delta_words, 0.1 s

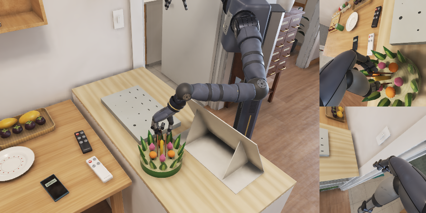R 109 504 1663, 0 100 0, -100 0 6, 96, tips 15 -12 123, 21 106 124, 4 106 125, -13 107 122, -28 104 102. L 30 796 873, 10 97 -21, 97 -15 -20, 20, tips 15 -29 124, 23 -64 125, 6 -64 125, -10 -40 66, -21 -39 59. Base. Camera 959, 1 60 80, 100 -2 0

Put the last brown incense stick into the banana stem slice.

L right 4 up 2 tipaway 0 open 1t500500500i500500500m500500500r500500500l500500499 B500500500
